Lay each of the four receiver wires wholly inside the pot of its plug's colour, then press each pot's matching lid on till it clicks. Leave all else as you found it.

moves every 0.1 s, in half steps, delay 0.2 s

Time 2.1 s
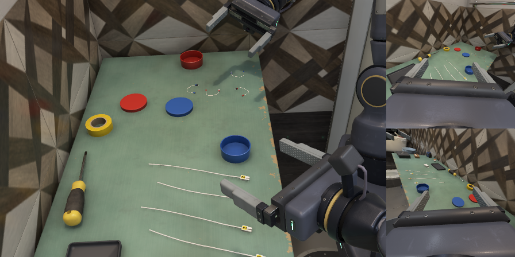C541 R511622467436520426424471557110e597562472 L514610358437518575577502564110e622568312

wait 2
R498504499499502496500
R494512499500504490500
R489520498501506485500
R485528499501508479500 L501498498
R482536500502512473500
R478540503501516471500e491498496
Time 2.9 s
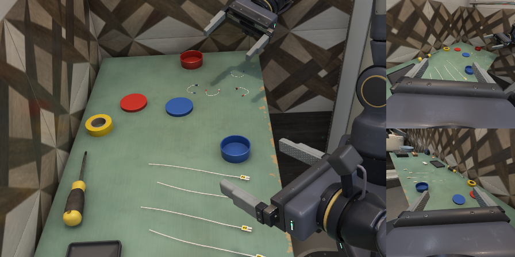C541 R509626467436527428423479561110e596562472 L514610358437518575577502564110e622568312

R476544504503518469500e488498495
R475546506504522466500e488498495
R474548512504526466500e490498494
R475546514505530468500e490498492
R473542517507532470500e492498492
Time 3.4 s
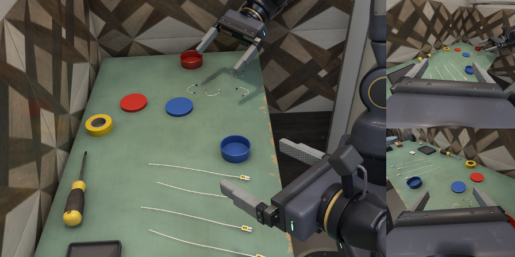C541 R503638469435547441432498573110e594562471 L514610358437518575577502564110e622568312

R474534519508534473500e493496489
R475530522509534477500e493496489
R475522522508534484500e493496489
R475514524509532487500e495496489
R478508522508530492500e495496489
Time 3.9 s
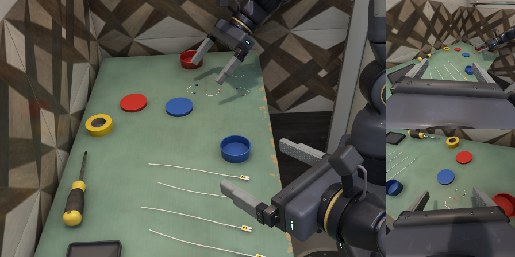C541 R495647474433565464457505590110e591561469 L514610358437518575577502564110e622568312

R480502521507528494500e497496488
R483498516505524497500e498496490
R485494514506520499500e500498492
R490494511504516501500e501498494
R494496508502510501500
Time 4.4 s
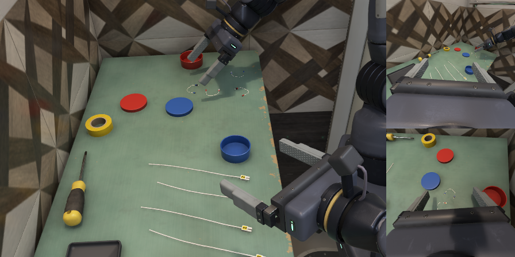C541 R490648479430570484479501598110e590560466 L514610358437518575577502564110e622568312

R497498505
R499498502500502502500
hold
hold
hold
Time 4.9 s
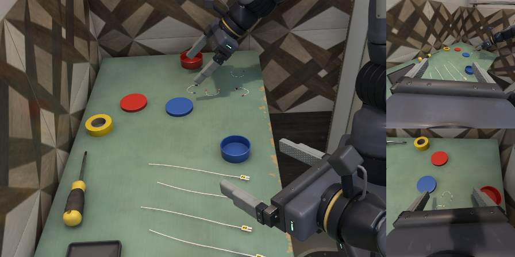C541 R489647480429569489484500599110e590560466 L514610358437518575577502564110e622568312

hold
hold
R501498498
hold
R502498500
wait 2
R502508500500500500460
R502518500500500500460
R500526500500500500460
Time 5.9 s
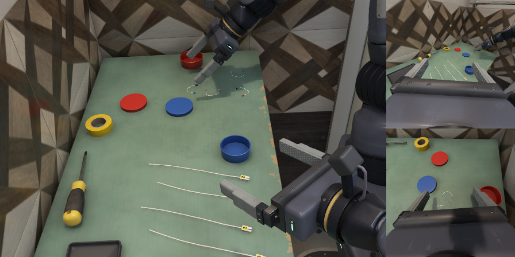C541 R489647480429569489484500599110e590560466 L514610358437518575577502564110e622568312

R500526500
R502526500500500500460
R502522500500500500460
R502512500500500500460
R502504500500500500462
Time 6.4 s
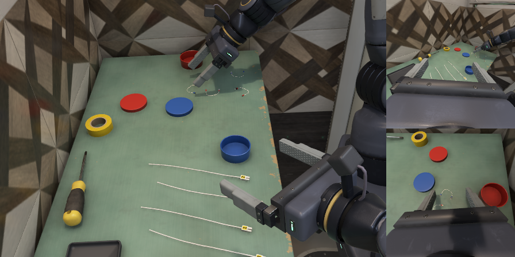C541 R489654480429569488484500599060e585561466 L514610358437518575577502564110e622568312

hold
hold
R500510500
R500520500
R502520500
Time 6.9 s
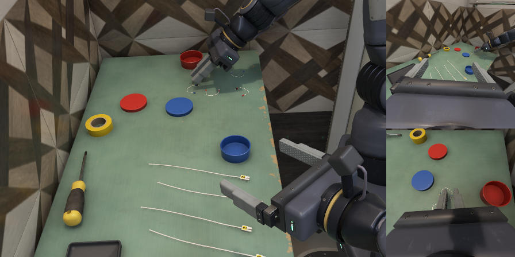C541 R489655480429569488484500599015e584561466 L514610358437518575577502564110e622568312

R502510500
R502502500502500500500
R502500500
hold
R500498500500500500491
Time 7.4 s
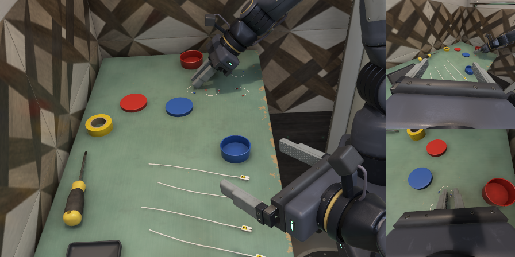C541 R489658480429570489484500599015e582562467 L514610358437518575577502564110e622568312

R500498500
hold
hold
hold
hold
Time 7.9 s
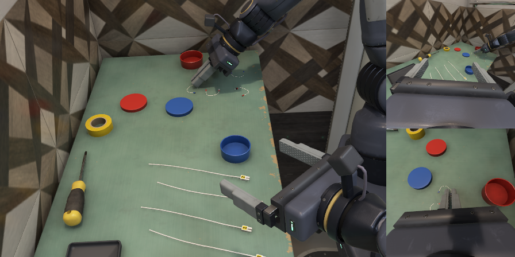C541 R489658480429570489484499599003e581562467 L514610358437518575577502564110e622568312

hold
hold
hold
hold
R504458493
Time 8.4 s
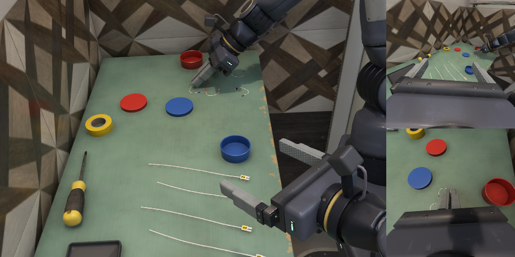C541 R489658480429570489484500599004e581562467 L514610358437518575577502564110e622568312

R508424482499502502500
R514428464498512509500
R517462449499522515500
R513484452499522513500
R508494465500514508500
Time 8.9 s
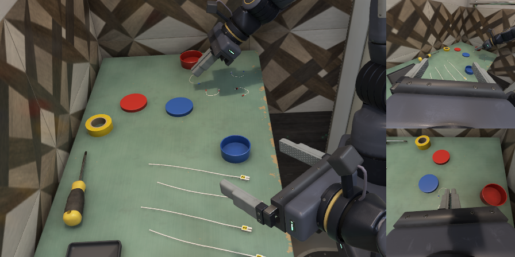C541 R491647475426567492489500599004e597560467 L514610358437518575577502564110e622568312

R505496476499508506500
R509498477499508504500
R511500477501510504500
R509500477501508504500
R507498478501508504500
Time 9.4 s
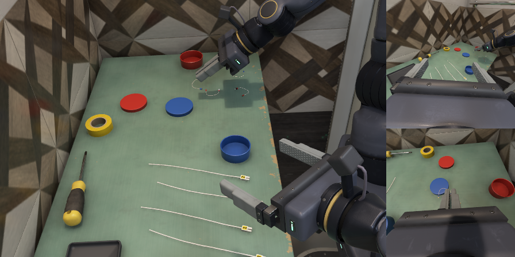C541 R493646466421561501501500600004e601561469 L514610358437518575577502564110e622568312

R512496462499514504500
R521498433499524506500
R531498413501530506500
R534500410501532504500
R534502410500534498500e451484440
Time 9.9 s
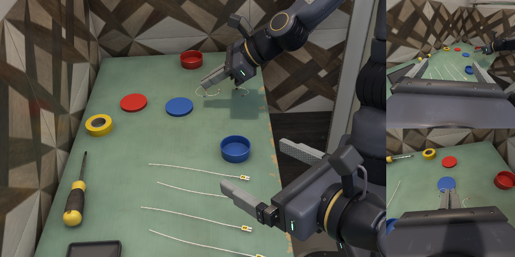C541 R497645455419558513516500599004e599560468 L514610358437518575577502564110e622568312

R536502409499534494500e452482419
R536500409497532488500
R536504411492534485500
R533510416490530484500
R531516425490526486500
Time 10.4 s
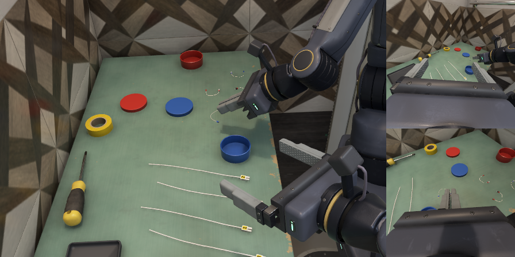C541 R507646431429561535544500590004e588557449 L514610358437518575577502564110e622568312

R522516445493520487500
R510510473
hold
hold
hold
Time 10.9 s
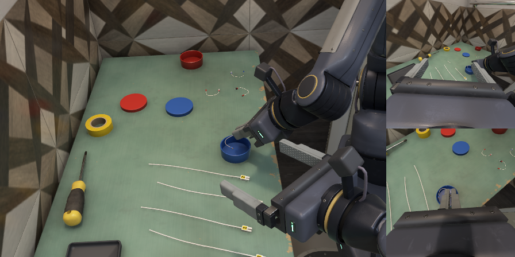C541 R512649417442569543559499581004e583557438 L514610358437518575577501564110e622568312

hold
hold
R499498504
hold
hold
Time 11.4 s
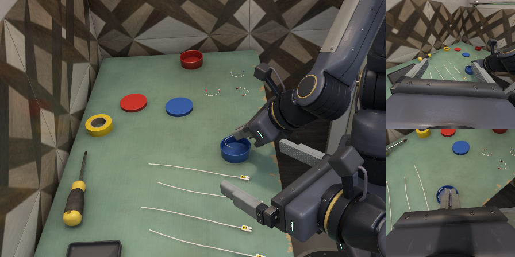C541 R512649417442570543559499581004e584557439 L514610358437518575577501564110e622568312

hold
hold
R502518500
R500534500
R496538499
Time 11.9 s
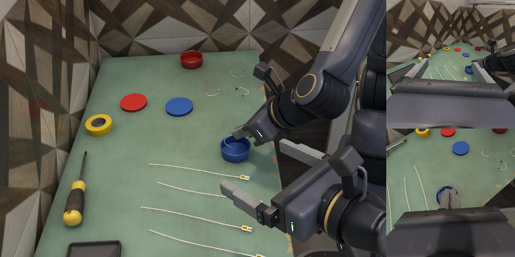C541 R512649418442570542559500581004e583557438 L514610358437518575577501564110e622568312

R491530498
R494520499
R498510500499500502505
hold
hold
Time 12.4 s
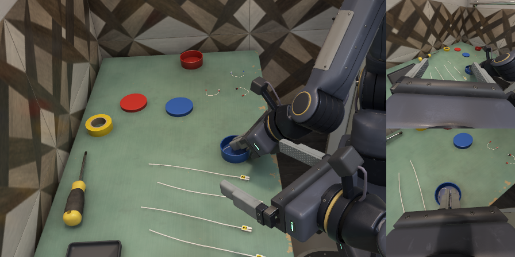C541 R510657417442570543559499581004e579558432 L514610358437518575577501564110e622568312

hold
hold
hold
hold
R500466502
R499436506500502500507
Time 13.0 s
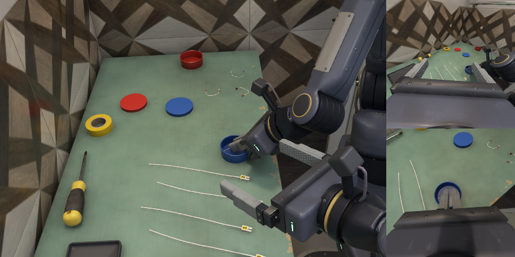C541 R511657417442569542559500581007e579558432 L514610358437518575577501564110e622568312

R498446535500514498500
R496480569500530498500
R492496586500538500500 L500500502
R492498588500538500500
R494498586500538500500
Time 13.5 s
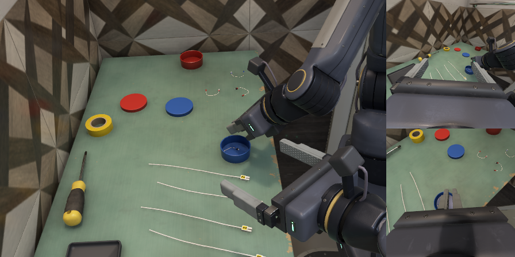C541 R510648426449570550569500572014e582557441 L514610358437518575577501564110e622568312

R494498586500538500500
R494498586500538500500
R494498586500538500500
R495498583498536500500
R495498583498538500500
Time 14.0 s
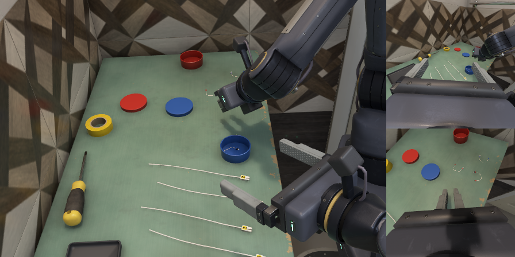C541 R507648449469570564590500544014e578558443 L514610358437518575577501564110e622568312

R495498583500538500500
R496502577500536500500
R495524567500530500500e460512487
R497542550500522500500
R498538527500512500500
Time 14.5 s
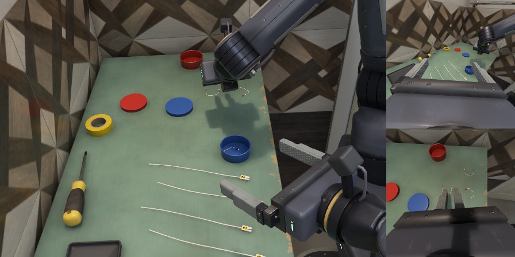C541 R505648470491571570599500512014e570560444 L514610358437518575577501564110e622568312

R500520508
hold
R502502500
R502500500
hold
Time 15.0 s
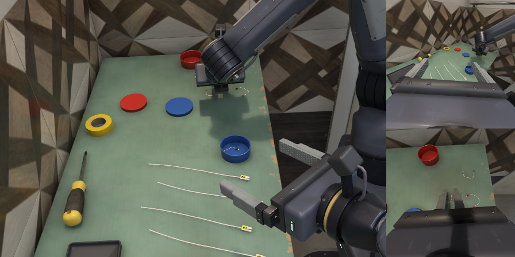C541 R505655475497571570600500504014e565562441 L514610358437518575577501564110e622568312

hold
hold
R502498500
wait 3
R502510500
R502518500
R502518500
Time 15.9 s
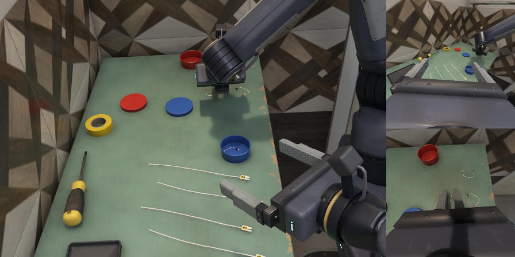C541 R505656474497571570600500505014e565562441 L514610358437518575577501564110e622568312

R502510500
hold
hold
R502500500500500500492
hold
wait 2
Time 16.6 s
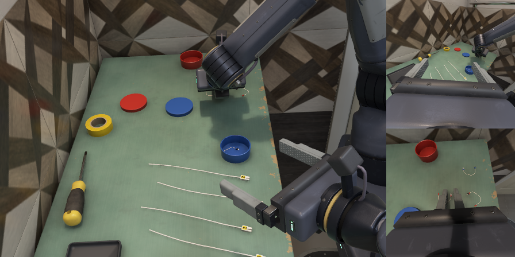C541 R505658474497571570600500505014e563563440 L514610358437518575577501564110e622568312

hold
R500498502500500500497
hold
hold
R502500500500500500509
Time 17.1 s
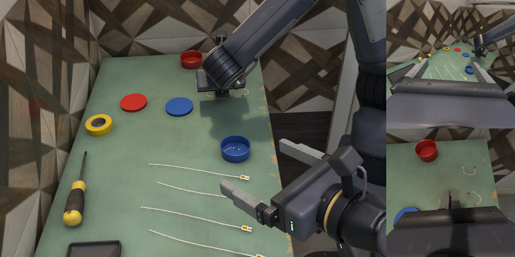C541 R505658474497571570600500505003e563563440 L514610358437518575577501564110e622568312

hold
hold
hold
hold
hold
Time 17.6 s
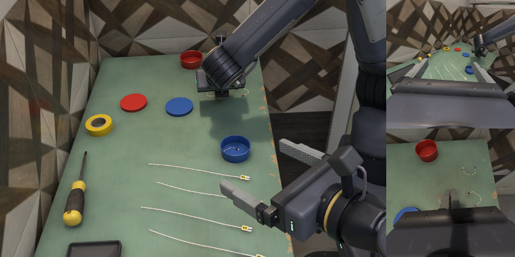C541 R505659474497571570600500505003e563563440 L514610358437518575577501564110e622568312

hold
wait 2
R499460506
R495428515
R487432540
R476462565
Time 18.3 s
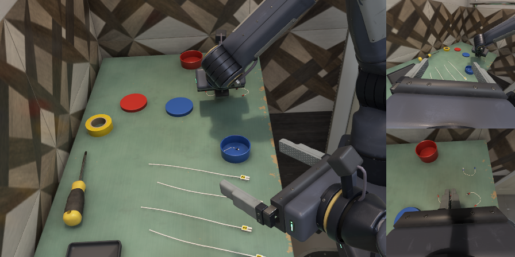C541 R504653475497571570600500505004e567561443 L514610358437518575577501564110e622568312

R469484585
R468494590
R466500590
R467502586
R468508582
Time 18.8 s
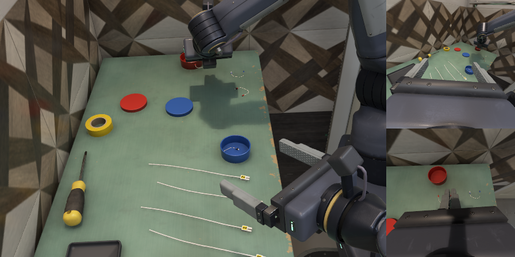C541 R497646493497571570600499504004e564563449 L514610358437518575577501564110e622568312

R473512570
R485510543
hold
hold
hold
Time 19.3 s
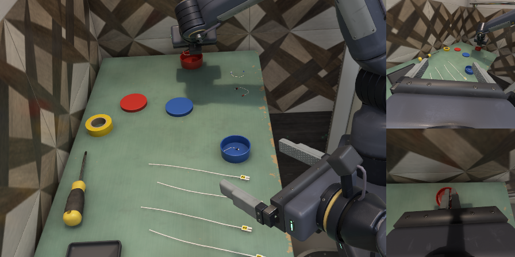C541 R490649510497571570600499505004e557567453 L514610358437518575577501564110e622568312

hold
hold
hold
hold
hold
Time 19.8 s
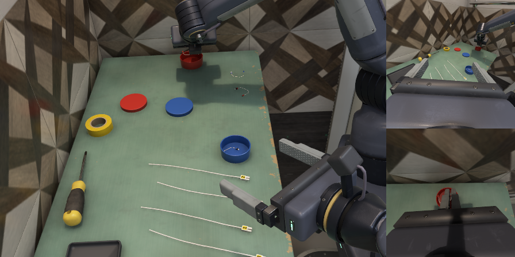C541 R490648510497571570600500505004e558567453 L514610358437518575577501564110e622568312

hold
R502516500
R500534500
R497538497
R494530493e478512487
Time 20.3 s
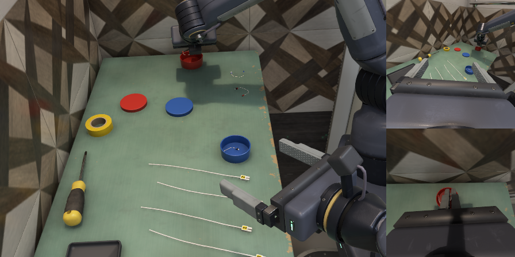C541 R490650510497571570600500505004e557567453 L514610358437518575577501564110e622568312

R496520493
R499510496500500500510
R502502500498500500505
hold
hold
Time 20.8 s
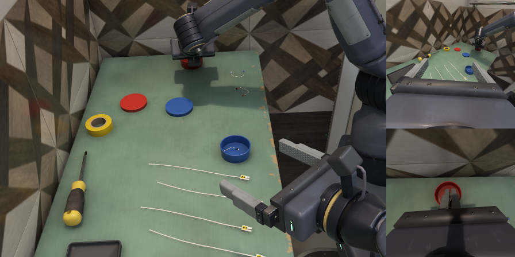C541 R489657509497571570600499505004e552570451 L514610358437518575577501564110e623568312

hold
hold
hold
hold
R502464500
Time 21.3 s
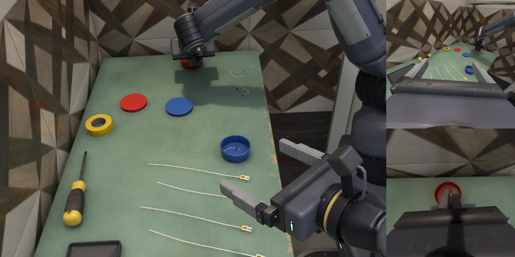C541 R489657509497572570600500505007e552570451 L514610358437518575577501564110e622568312

R507436496500500500508
R538446477500498502500
R572478456502496500500
R590492446502494500500
R590500446500494500500
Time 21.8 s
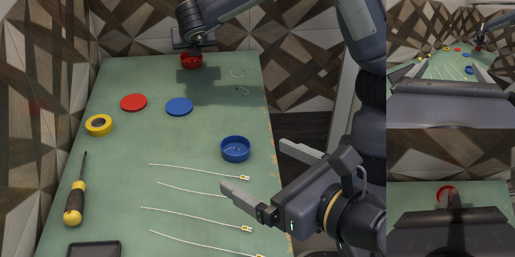C541 R494648506496572570600500506011e564564452 L514610358437518575577501564110e623568312

R579524452500496500500
R563544462500496500500
R538540479
R516524490
hold
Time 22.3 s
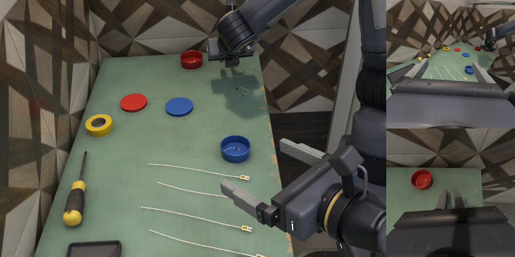C541 R513653494492571570599500511015e577560454 L514610358437518575577501564110e622568312

R500502500
hold
hold
R500510500
R500518500
R500518500
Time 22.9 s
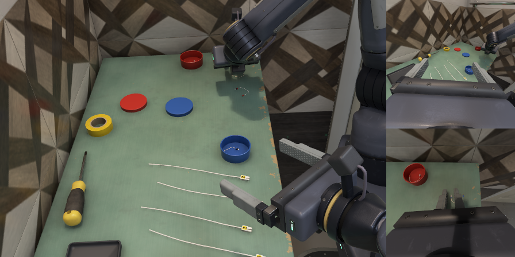C541 R514655494492571570599500511015e576560453 L514610358437518575577502564110e622568312

R500510500
hold
hold
R502498500500500500491
hold
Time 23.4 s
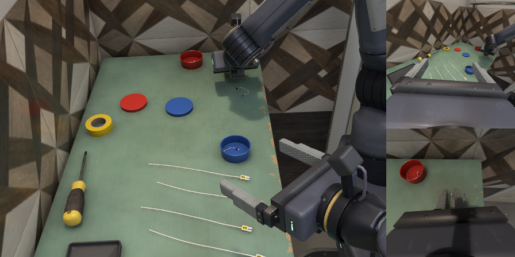C541 R514658494493571570599500511015e573560452 L514610358437518575577502564110e623568312

hold
hold
hold
hold
hold
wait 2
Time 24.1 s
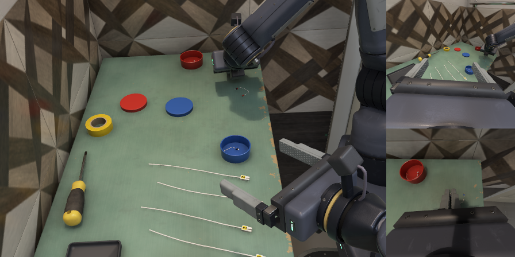C541 R514658493493571570599500511004e573560452 L514610358437518575577501564110e622568312

hold
R500458492
R499424480500498500500
R498432447498486500500
R493466417500474500500
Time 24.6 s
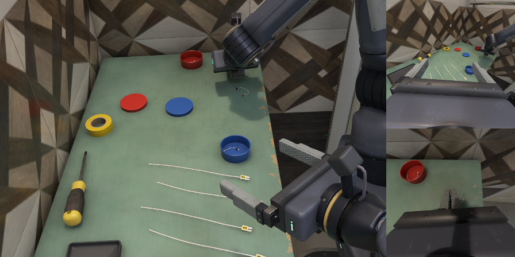C541 R513653492492571570599500511004e579559455 L513610358437518575577501564110e622568312

R490486396502468500500
R489496392502468500500
R491502393500468500500e502494475
R491502391498468500500
R490500387500468498500
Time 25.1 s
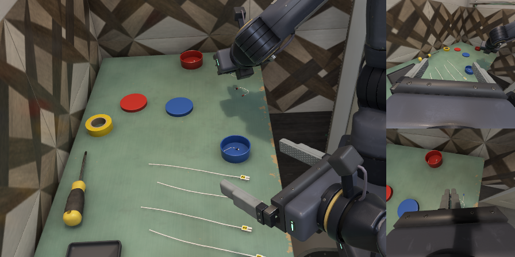C541 R512646469476571566594500534004e584558453 L514610358437518575577501564110e622568312

R488500390500470498500
R490500389500470500500
R491500391498468500500
R490500389498468500500
R491502391498468500500
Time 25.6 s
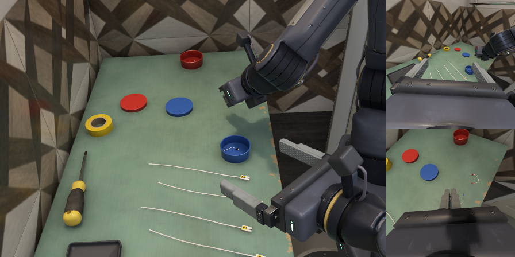C541 R509646440459571557581500559004e582557444 L514610358437518575577501564110e622568312

R492508399500472500500
R494514413500476500500
R495512446500484500500
hold
hold
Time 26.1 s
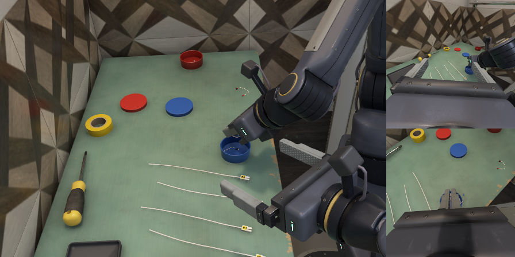C541 R507648415446571545564499577004e579558434 L514610358437518575577501564110e622568312

hold
hold
hold
hold
hold
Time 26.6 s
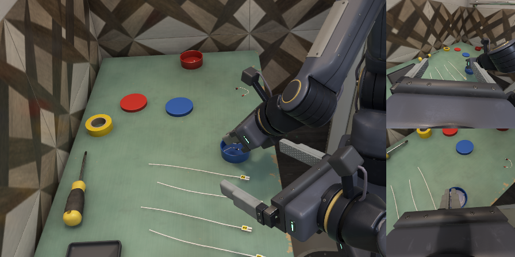C541 R507649414445571544563500578004e579558434 L514610358437518575577501564110e622568312

R500500502
hold
hold
hold
R500516502
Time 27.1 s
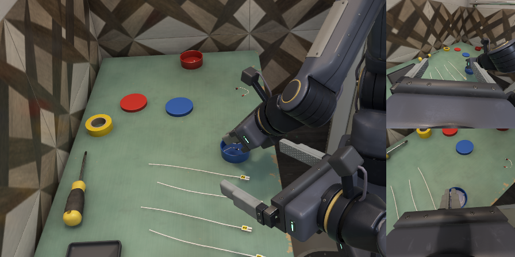C541 R507649414445571544563500578004e579558434 L514610358437518575577501564110e622568312

R502532501
R507536503
R511526504
R511516502
R504508501498500500505
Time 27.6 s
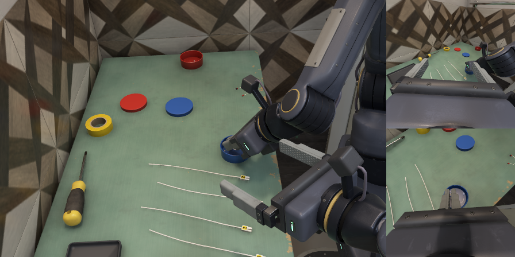C541 R508654414446571545563500578004e577559431 L514610358437518575577501564110e622568312

R502504500e504500493
hold
hold
R500500502
hold
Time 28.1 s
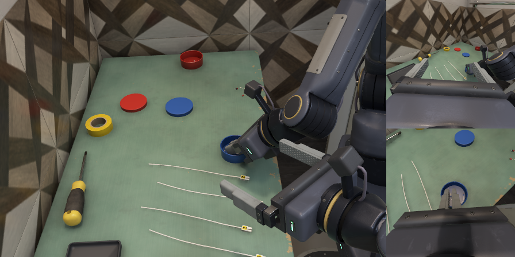C541 R509656414445571544563500578008e577559429 L514610358437518575577501564110e622568312

hold
hold
R502466501
R502440508500498498507
R505450540497486495500
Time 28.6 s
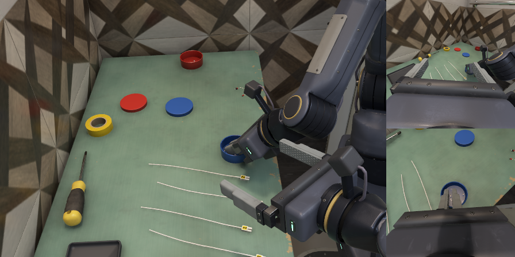C541 R508654414445571544563500578008e578558431 L514610358437518575577501564110e622568312

R510482578493472489500
R514498602493464487500
R514500603493464489500
R514500602496464493500
R514498603497462497500
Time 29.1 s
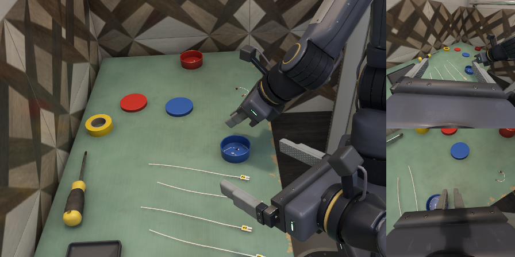C541 R510648433443578527543500590015e592558459 L514610358437518575577501564110e622568312

R515496607500460500500
R513496606501462504500
R513496606502462508500e595552562
R511500600502464510500e583560563
R509522580502470510500
